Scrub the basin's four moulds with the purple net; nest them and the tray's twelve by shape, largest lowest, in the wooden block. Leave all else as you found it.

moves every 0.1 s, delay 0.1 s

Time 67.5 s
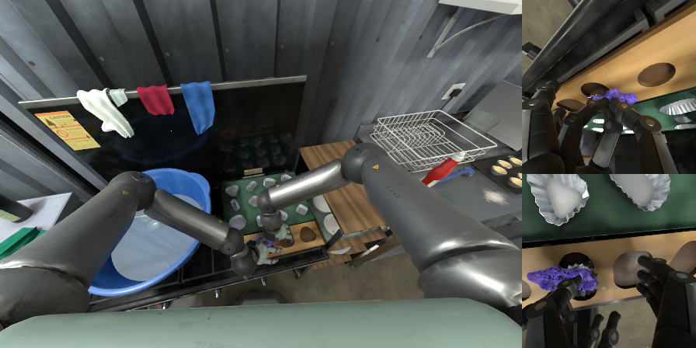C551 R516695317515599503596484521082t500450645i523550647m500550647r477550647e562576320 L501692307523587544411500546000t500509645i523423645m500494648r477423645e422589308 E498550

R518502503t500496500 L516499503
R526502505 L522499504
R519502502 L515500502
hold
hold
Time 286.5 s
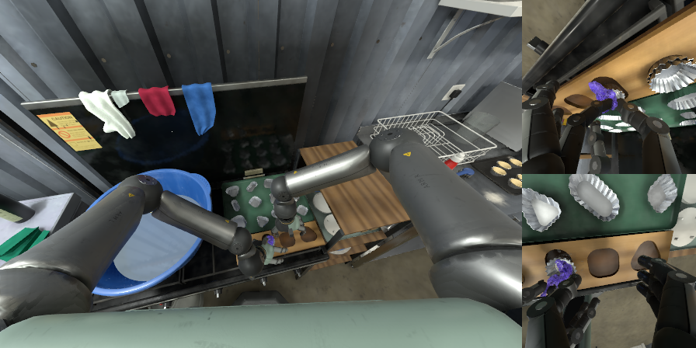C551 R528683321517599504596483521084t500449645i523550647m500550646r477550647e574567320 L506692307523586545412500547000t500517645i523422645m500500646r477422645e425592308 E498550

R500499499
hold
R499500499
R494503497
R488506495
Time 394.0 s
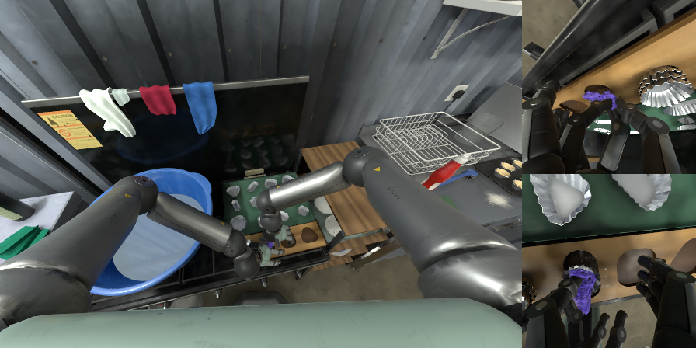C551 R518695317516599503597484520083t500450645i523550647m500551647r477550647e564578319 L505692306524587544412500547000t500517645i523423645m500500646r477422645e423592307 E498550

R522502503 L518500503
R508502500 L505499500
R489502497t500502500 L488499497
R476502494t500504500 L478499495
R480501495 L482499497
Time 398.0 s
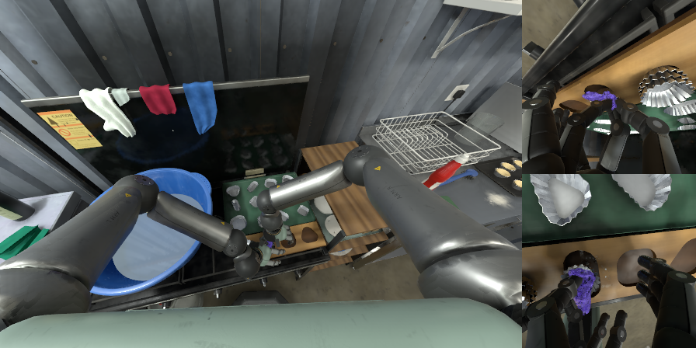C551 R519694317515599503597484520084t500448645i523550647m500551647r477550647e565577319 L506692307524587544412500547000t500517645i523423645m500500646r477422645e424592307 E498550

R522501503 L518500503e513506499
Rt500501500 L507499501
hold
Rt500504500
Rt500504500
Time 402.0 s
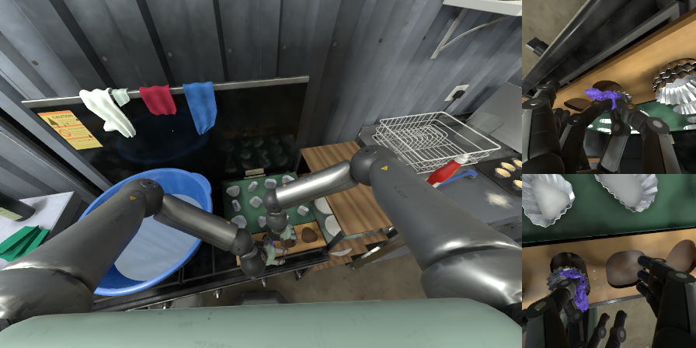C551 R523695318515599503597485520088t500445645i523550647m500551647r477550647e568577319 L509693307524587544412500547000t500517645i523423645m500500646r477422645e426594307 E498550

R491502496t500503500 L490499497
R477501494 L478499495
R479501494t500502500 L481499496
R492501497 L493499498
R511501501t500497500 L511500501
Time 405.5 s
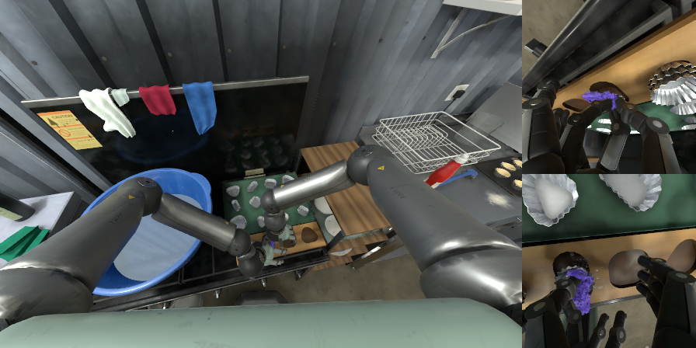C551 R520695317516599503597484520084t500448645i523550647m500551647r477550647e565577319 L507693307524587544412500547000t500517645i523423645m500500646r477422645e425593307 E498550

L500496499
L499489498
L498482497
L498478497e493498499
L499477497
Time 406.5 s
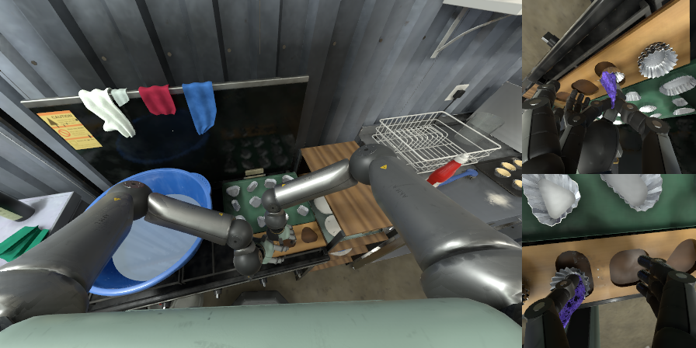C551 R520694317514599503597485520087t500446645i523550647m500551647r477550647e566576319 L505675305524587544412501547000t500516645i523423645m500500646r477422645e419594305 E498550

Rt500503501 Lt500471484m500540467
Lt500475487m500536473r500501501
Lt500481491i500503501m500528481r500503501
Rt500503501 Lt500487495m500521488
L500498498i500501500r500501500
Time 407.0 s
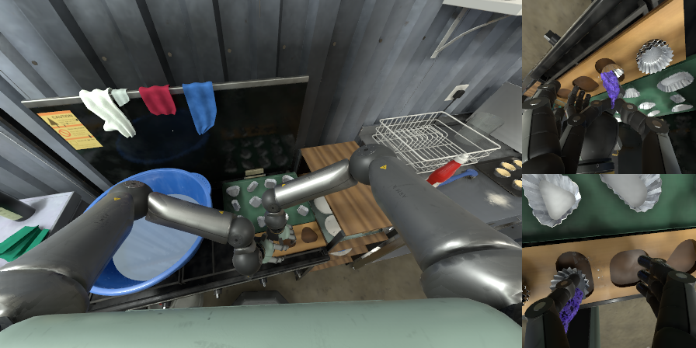C551 R520694317514599503597486520086t500447645i523550647m500551647r477550647e566577319 L505674305524587544412500547000t500516645i523424646m500500646r477424646e419594305 E498550

L500494498r500499500
Rt500504501 L500490499t500486494i500498499r500498499
L500489499
L500490499
Rt500504500 L500494499i500499500r500499500
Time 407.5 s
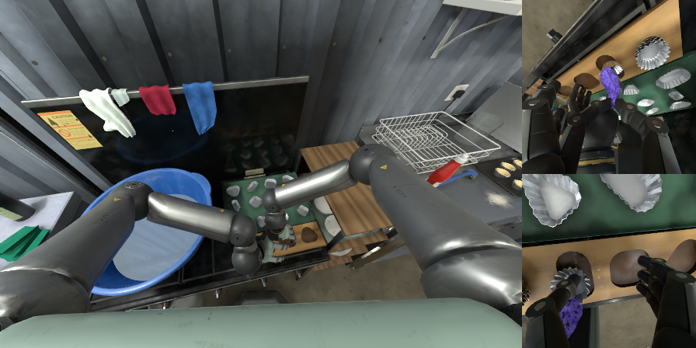C551 R520694317514599503597486520085t500447645i523550647m500551647r477550647e566576319 L505671305524587544412500548000t500516645i523424645m500500647r477424645e420595305 E498550

hold
hold
hold
Rt500502501 L501495500e503495504
L501490500e507490507
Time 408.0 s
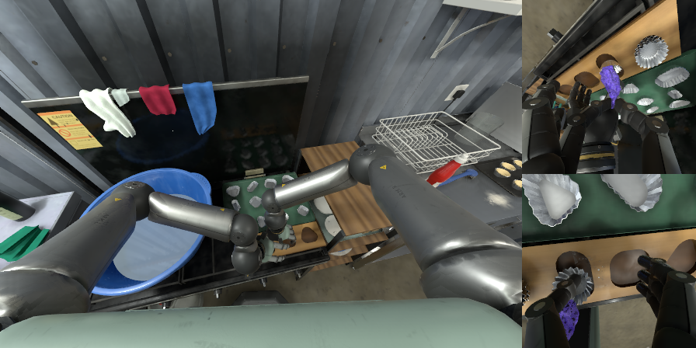C551 R520694317514599503597485520084t500448645i523550647m500551647r477550647e566577319 L505669305524587544412500547000t500516645i523423645m500500647r477423645e421594306 E498550

L501489499e508488509
L500490499e508488508
L500493499
hold
Rt500502501
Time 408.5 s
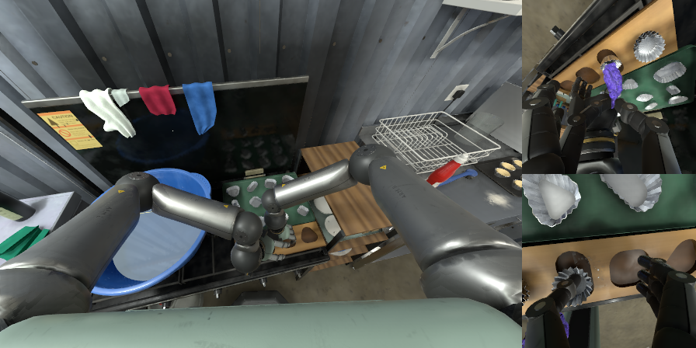C551 R520694317514599503597485520085t500448645i523550647m500551647r477550647e566577319 L505665305524587544412500547000t500516645i523423645m500500647r477423645e424590309 E498550

hold
hold
R503500499 L500497499e501495503
R503496499 L500495499e504490506
R501492499t500501500 L501493499e506487508
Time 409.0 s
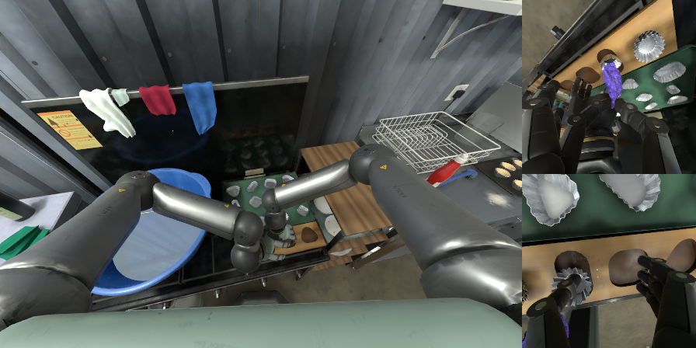C551 R521694317515599503597485520084t500449646i523550647m500551647r477550647e566576319 L505665305524587544412500547000t500516645i523423645m500500647r477423645e425589309 E498550

R500490499t500499500 L500493499e505487507
R500489499 L500493498e505487506
R500490499 L500494498e504488506
R500490499 L500496499e502492503
R500490499 Le499497501
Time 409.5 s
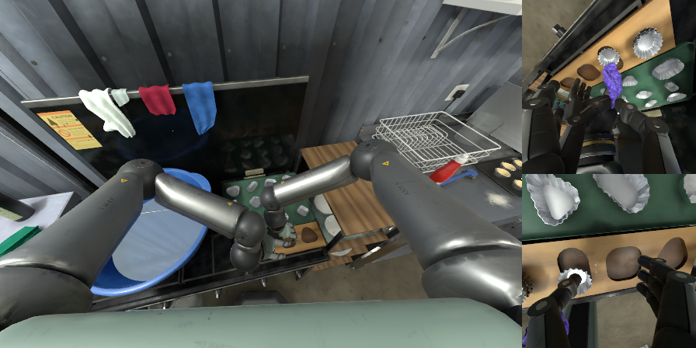C551 R521689317516599503597483520084t500449646i523550647m500551647r477550647e566574320 L505662305524587544412500547000t500516645i523423645m500500647r477423645e429583312 E498550

hold
R500498499
hold
hold
hold
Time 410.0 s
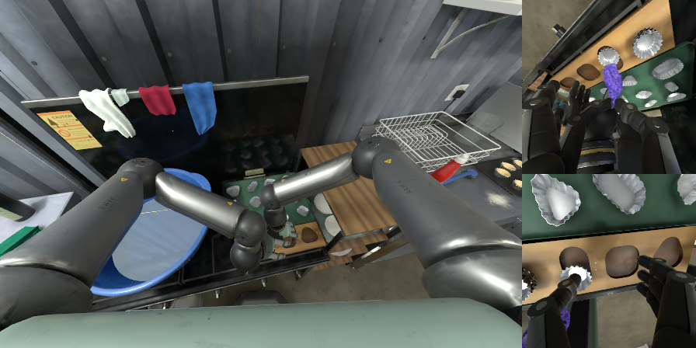C551 R521687317517599503597483520084t500448646i523550647m500551647r477550647e566572320 L505662305524587544412500547000t500516645i523423645m500500647r477423645e429582313 E498550

hold
L501498498
hold
L500499498
hold
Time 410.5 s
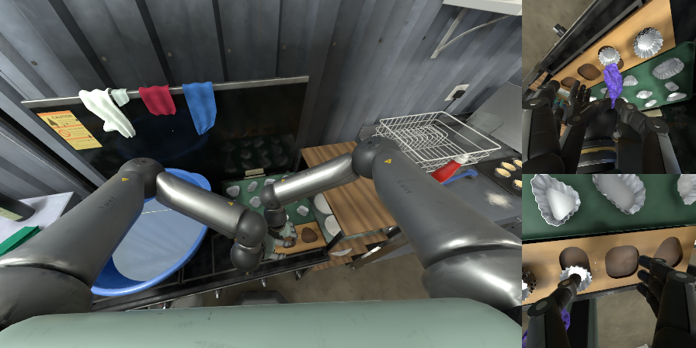C551 R521687317517599503597483520084t500448646i523550647m500551647r477550647e566572320 L505661304524587544412500547000t500516645i523423645m500500647r477423645e429582313 E498550

hold
hold
hold
R500490499 L499498498e499496502
R500479499 Le500492504
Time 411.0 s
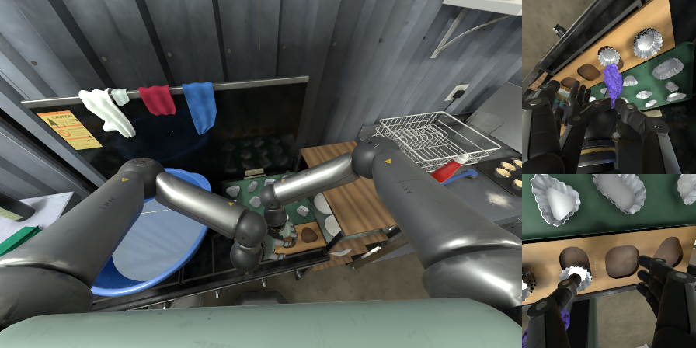C551 R521686317517599503597483520084t500448646i523550647m500551647r477550647e567571320 L505661304524587544412500547000t500516645i523423645m500500647r477423645e430581313 E498550

R500473500 L499498497e501490505
R500472500 L498498496e502489505
R500471499 L498498497e502490504
R500471499e499475503 L498498497e502490504
R500471499e496469503 L498498498e499494502
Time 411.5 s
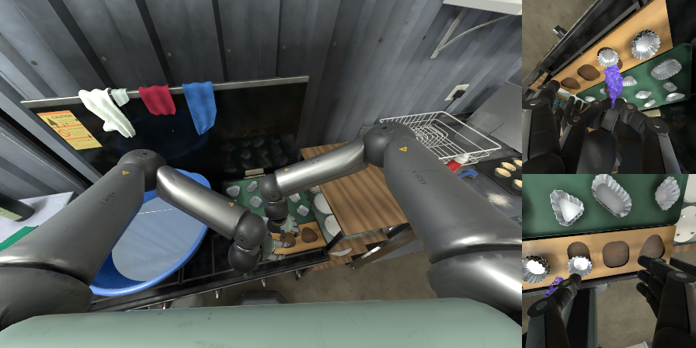C551 R521672317516599504597483520084t500448646i523550647m500551647r477550647e569563322 L504661304523587544412500547000t500516645i523423645m500500647r477423645e431577315 E498550

R499472499e498473502 L498498498e497497501
R499473499e503481501 L497498497
R501478499e507491499 L497498497
R504495501e505503500 L492499498
R507512503e504511499 L484501498
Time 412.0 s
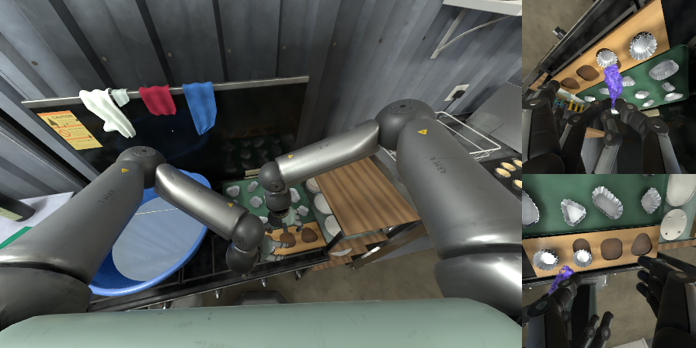C551 R521660317517599504597483520084t500448646i523550647m500551647r477550647e570552322 L502661303523587544412500547000t500516645i523423645m500500647r477423645e430575315 E498550

R508523504 L475503498
R509525504 L470503498
R511527504 L472502497
R510526504 L480501497
R510524504 L490500498
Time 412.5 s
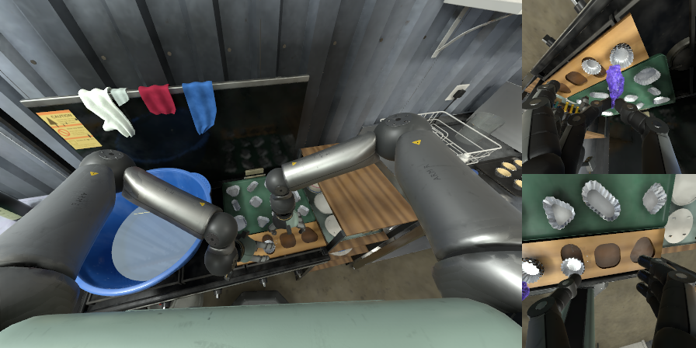C551 R526672320517599503596483520084t500448646i523550647m500551647r477550647e573558322 L489661302524587544412500547000t500516645i523423645m500500647r477423645e415575312 E498550

R509519504
R505511501
R502503500
hold
hold
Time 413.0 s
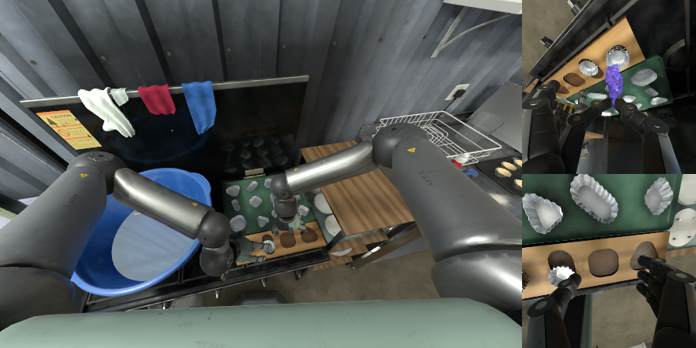C551 R529679321517599503597483520084t500448646i523550647m500551647r477550647e574563321 L488662302524587544412500547000t500516645i523423645m500500647r477423645e410575310 E498550

hold
L500499499
hold
hold
hold
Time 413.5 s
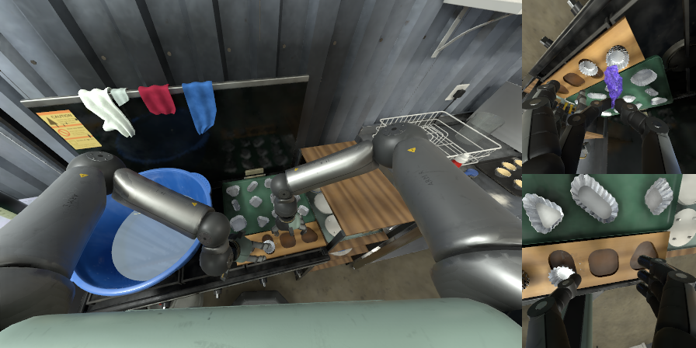C551 R529679321517599503597483520084t500448646i523550647m500551647r477550647e575563321 L488662302524587544412500547000t500516645i523423645m500500647r477423645e410574310 E498550

hold
hold
hold
L492496504
L483491510e467482490
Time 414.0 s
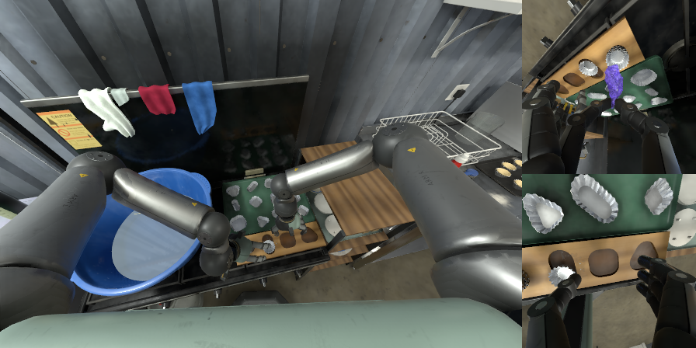C551 R528679321517599503597483520084t500448646i523550647m500551647r477550647e574563321 L486661303524587544412500547000t500516645i523423645m500500647r477423645e407574309 E498550

L473483518
R498500498t500501500i500499500r500499500 L469477523
R492503495500500501500t500504500i500496500m500496500r500496500 L472470529
R484506491499500504500 L480465533
R479508488499500506500i500496500m500496500r500496500 L488462535
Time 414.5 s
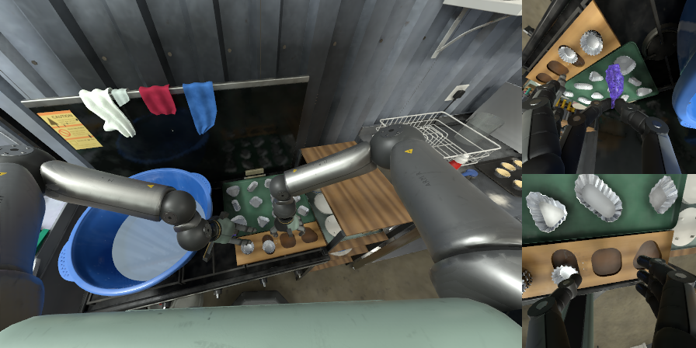C551 R525681319514599503597486520079t500451646i523547647m500548647r477547647e574565321 L473649317524586544412500548000t500516645i523423645m500500647r477423645e386558299 E498550

R477509488499500506500t500502500i500496500m500496500r500495500 L491461535
R476509487499500506500t500502500i500496500m500496500 L482465530e481474481
R476510487499500506500t500502500i500496500m500496500r500497500 L468471523500501500500e469481468
R476511487499500506500t500503500m500497500r500498500 L456481513500503500500e461491454
R479513488499500506500t500503500 L449489504500504500500
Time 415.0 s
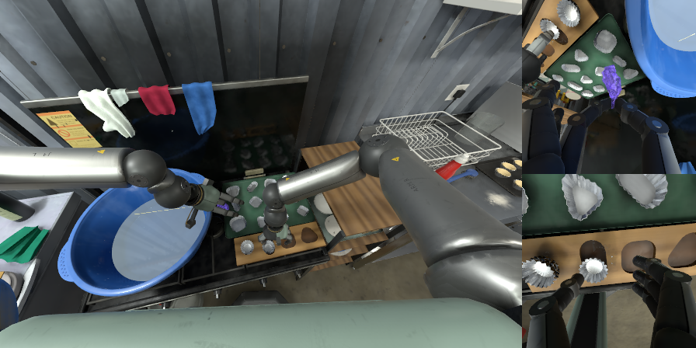C551 R513686313504600501598496520073t500453646i523542647m500543647r477543647e570571320 L461633331525587544413500549000t500516645i523423645m500500647r477423645e376547289 E498550

R487517492t500503500 L447495499500503500500
R494521496t500501500i500498500m500498500r500498500 L450498498500503500500
R499519498t500505499i500496499m500496499r500496499 L460499498500503500500
R502513500t500502500i500500499m500500499r500500499 L471499498500502501500
R502506500t500501499i500502500m500501500r500501500 L486499499
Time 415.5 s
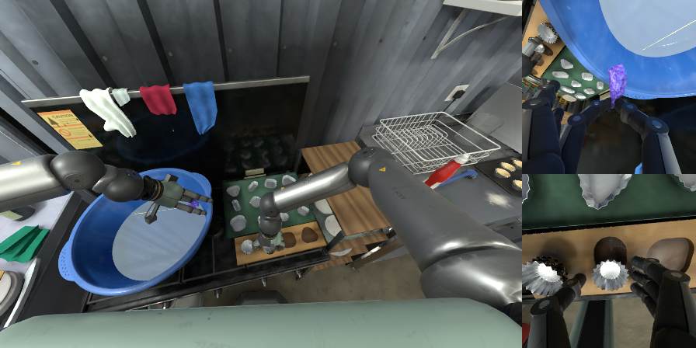C551 R508696311500600500598500520065t500457645i523539646m500540646r477539646e567579319 L435631332528587542416501554000t500516645i523423645m500500647r477423645e358550257 E498550

R502502500 L497499499
Rt500499500
Rt500502500i500499500m500498500r500498500
Rt500506500i500495500m500495500r500495500
Rt500509500
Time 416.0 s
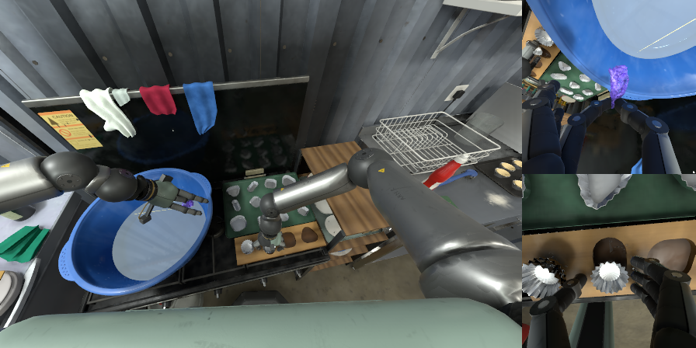C551 R508696311500600500598500520064t500457645i523539646m500540646r477539646e567579319 L434631332527587542416500554000t500516645i523423645m500500647r477423645e358550257 E498550

Rt500511500m500495500r500495500
R501502499t500505500i500495500m500495500r500495500
Rt500505500i500495500m500495500r500495500
Rt500505500m500495500r500495500
Ri500496500
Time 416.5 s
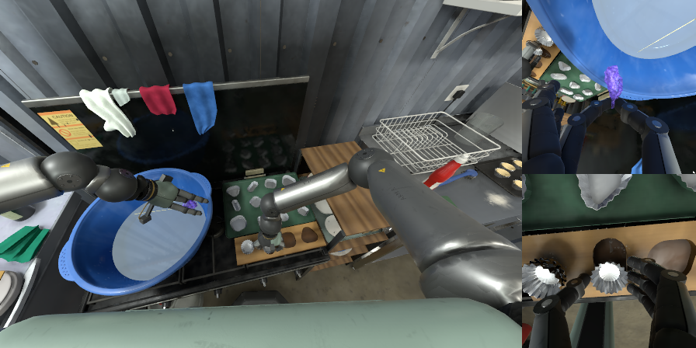C551 R508696311500600500598500520054t500463645i523534646m500534646r477534646e567579319 L434631332527587542416500554000t500516645i523423645m500500647r477423645e358550257 E498550

Rt500503499i500499500m500499500r500499500
Rt500509499i500496500m500497500r500497500
Rt500514497i500494499m500494499r500494499
Ri500494499m500493499r500494499
Rt500512498i500493499m500491499r500493499
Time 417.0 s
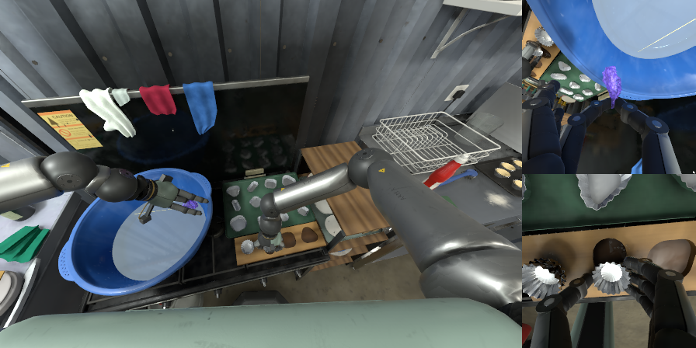C551 R508696311500600500598500520046t500469644i523528646m500533646r477528646e567579319 L434631332527587542416500554000t500516645i523423645m500500647r477423645e358550257 E498550

Rt500509499i500496500m500492500r500496500
R502500499t500506499i500499500m500493500r500498500
R502494499t500504500i500501501m500494500r500501501
R502485499t500503500i500502501m500495500
R501477499t500502500i500502501r500502501
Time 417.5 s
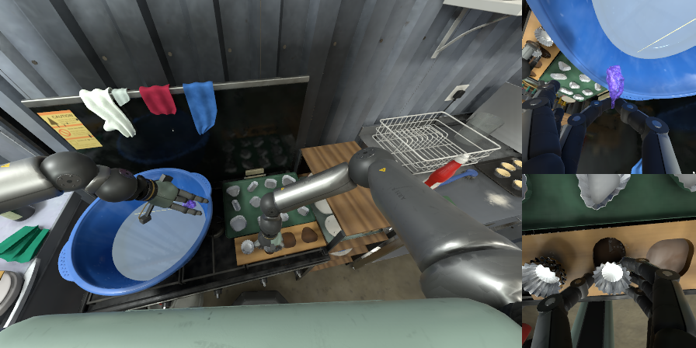C551 R508693311500600500598500520047t500469645i523527646m500534647r477527646e567577319 L434631331527587542416500554000t500516645i523423645m500500647r477423645e358550256 E498550

R501473499t500501500m500495500r500502500
R497473499i500502500
R492475500t500501500m500496500
R479482500t500501500r500501500
R467490501t500501500
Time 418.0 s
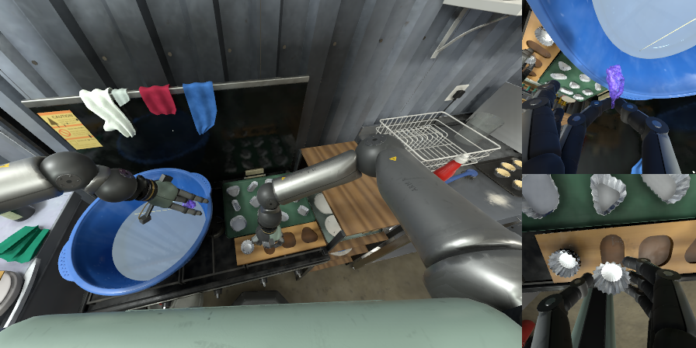C551 R505681312500600500598500520047t500468645i523529647m500533647r477529646e568571321 L434631331527587542416500554000t500516645i523423645m500500647r477423645e358550256 E498550

R460496501m500497499
R461499501t500501500
R468500500
R477499500
R489499499t500501500
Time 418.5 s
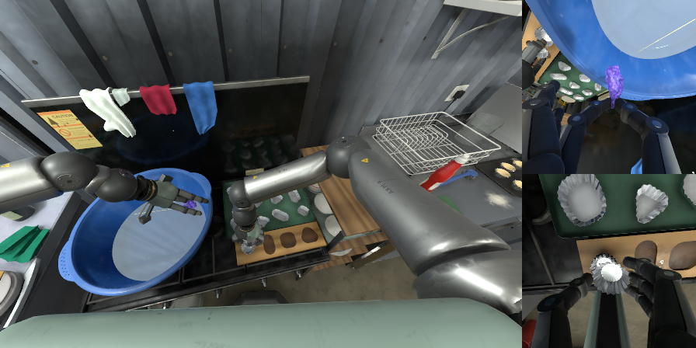C551 R485679312500600500598500520048t500467645i523529647m500533647r477529646e549572320 L434631331527587542416500554000t500516645i523423645m500500647r477423645e358550256 E498550

hold
hold
Rr500501500
hold
hold
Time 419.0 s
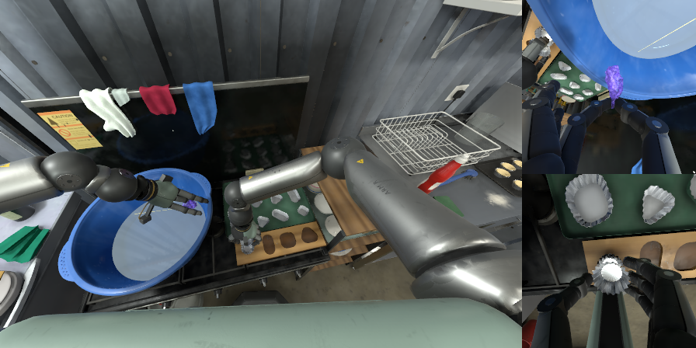C551 R484679312500600500598500520048t500467646i523529647m500533647r477529646e548572320 L434631331527587542416500554000t500516645i523423645m500500647r477423645e358550256 E498550

R501500500
Rt500501499
hold
Rm500497500
Rt500503500i500499500m500496500r500499500
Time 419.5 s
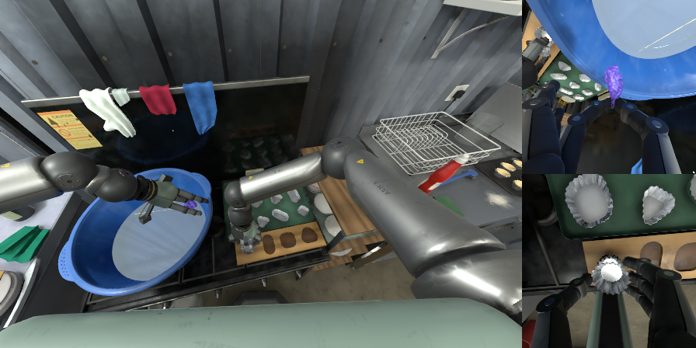C551 R484679312500600500598500520048t500467645i523529647m500533647r477530646e548572320 L434631331527587542416500554000t500516645i523423645m500500647r477423645e358550256 E498550

Rt500505499i500498500m500495499r500498500
Rt500506499m500495499
Rt500505499m500496499
Rt500504500
Rt500502500i500501500
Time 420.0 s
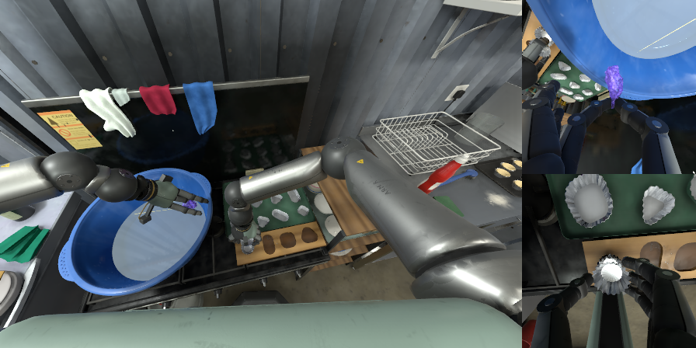C551 R484679312500600500598500520047t500468645i523527647m500533647r477528646e548572320 L434631331527587542416500554000t500516645i523423645m500500647r477423645e358550256 E498550

Rt500501500m500496500r500501500
R502503495501500505500
R504508491502500511500i500501500m500497500
R504511490502500511500t500501500
R503512493501500506500
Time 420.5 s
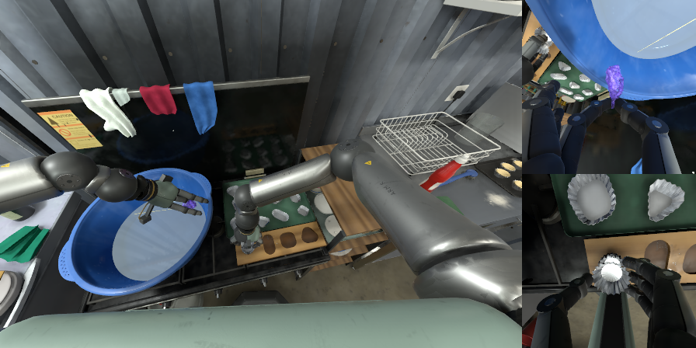C551 R485683310489599502597510520048t500467645i523528647m500533647r477529646e557575320 L434631331527587542416500554000t500516645i523423645m500500647r477423645e358550256 E498550

R501512496
R499512499
R500508499t500501500m500499500
R501503499t500500499m500501500
Rt500499500i500501500r500501500
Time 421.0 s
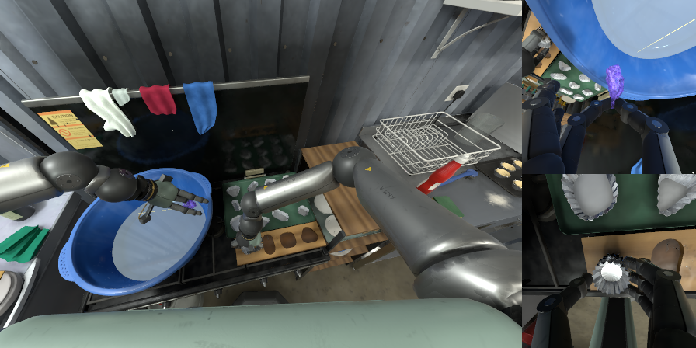C551 R485688309488599502597512520049t500467645i523529647m500533647r477529646e557578319 L434631331527587542416500554000t500516645i523423645m500500647r477423645e358550256 E498550

Rm500501500
Rt500498500i500502500m500501500r500502500
Rt500497500i500503500m500502500r500503500
Rt500494500i500507500m500505500r500507500
Rt500492500i500510500m500508500r500510500
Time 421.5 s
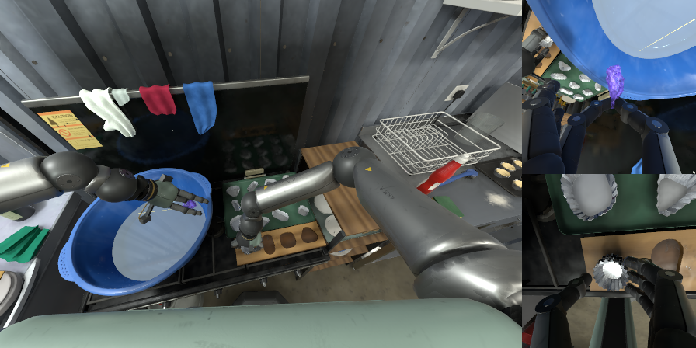C551 R485688309488599502597512520054t500464645i523532647m500536647r477532646e557578319 L434631331527587542416500554000t500516645i523423645m500500647r477423645e358550256 E498550

Rt500494500m500505500
hold
hold
hold
R501493499
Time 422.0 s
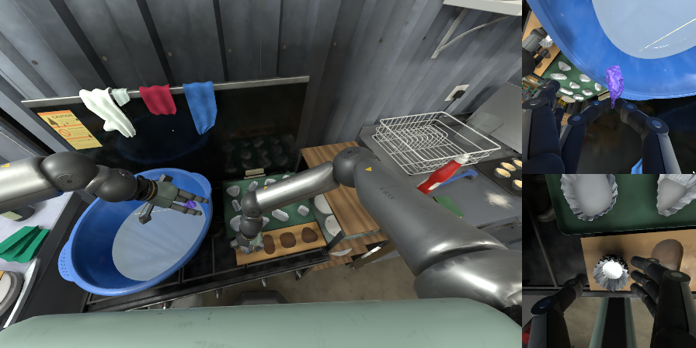C551 R485688309488599502597512520064t500458645i523540647m500541647r477540646e557578319 L434631331527587542416500554000t500516645i523423645m500500647r477423645e358550256 E498550

R501485499
R501483500500500497500
R501487501499500492500t500501500i500499500m500499499r500499500
R500491502498500491500t500504500i500496500m500496499r500496500
R500495501499500493500t500508500i500492500m500493500r500492500
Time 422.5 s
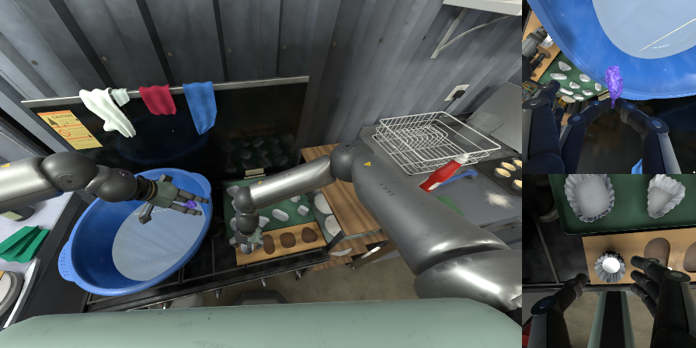C551 R485681310495600501598505520063t500459645i523540647m500540647r477540646e554575320 L434631331527587542416500554000t500516645i523423645m500500647r477423645e358550256 E498550

R501498500500500496500t500510500i500490500m500490500r500490500
Rt500512500i500489500m500489500r500489500
Rt500512500i500488500m500488500r500488500 L502498499
R501500499t500503499i500499500m500499500r500499500
Rt500501500i500499500m500499500r500500501
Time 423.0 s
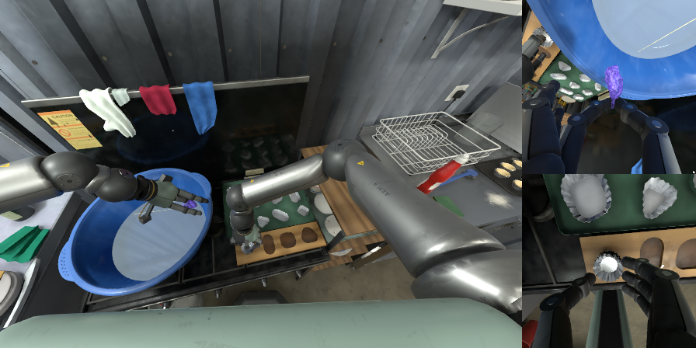C551 R485681310500600500598500520035t500473645i523525647m500526647r477525646e549573320 L434631331527587542416500554000t500516645i523423645m500500647r477423645e358550256 E498550

Rt500503500i500498500m500498500r500498500
R501500499t500502500i500499500m500499500r500499500
R501501499t500507498i500496499m500496499r500496499
R501504499t500502500i500498500m500498500r500498500
R501508499t500501500i500499500m500499500r500499500
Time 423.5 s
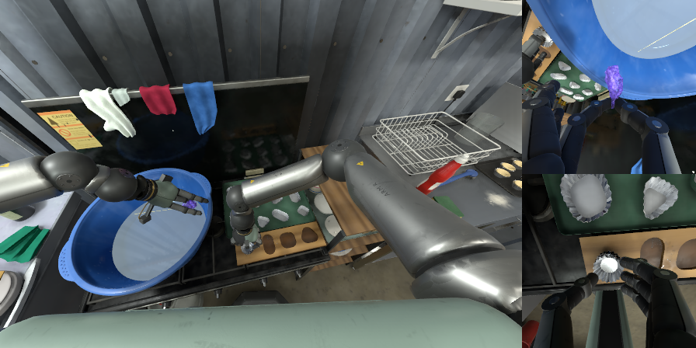C551 R485682310500600500598500520030t500476644i523524646m500524646r477524646e549574320 L434631332527587542416500554000t500516645i523423645m500500647r477423645e358550256 E498550

R501510499t500505499i500497500m500497500r500497500
R501510499t500501500i500499500m500499500r500498500
R501509499t500502500i500499500m500499500
R501509499t500498501m500499500
R501506499t500498501
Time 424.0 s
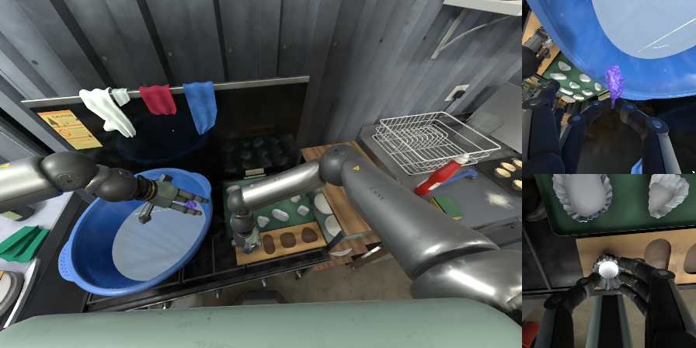C551 R485687310500600500598500520024t500479644i523522646m500521646r477522647e548577319 L434631332527587542416500554000t500516645i523423645m500500647r477423645e358550256 E498550

hold
R501503500500500500500t500495501m500504502
Rt500495502m500505502
Rt500494502m500506502
Rt500493502m500507502
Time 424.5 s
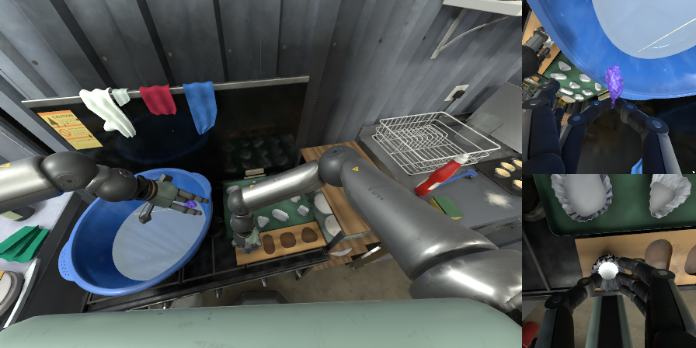C551 R485687310500600500598500520019t500480644i523522646m500517645r477522646e548577319 L434631332527587542416500554000t500516645i523423645m500500647r477423645e358550257 E498550

Rm500508503
Rt500492502m500509503
Rt500491503m500510504
R501499499t500490503m500511503r500500501
R501491499
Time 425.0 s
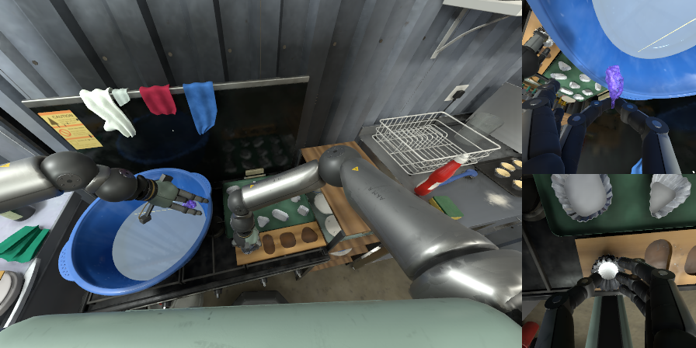C551 R485687310500600500598500520021t500479644i523522646m500518646r477522647e548577319 L434631332527587542416500554000t500516645i523423645m500500647r477423645e358550257 E498550

R503481500t500488502i500502500m500514502r500502500
R506472502t500487501i500506500m500513501r500505500
R513467505500502502500t500493499i500509500m500506499r500509499e519477507
R523466509500507506500t500495499i500511501m500504499r500511500e541476507
R532467513500511509500t500494499i500511500m500505499r500511500
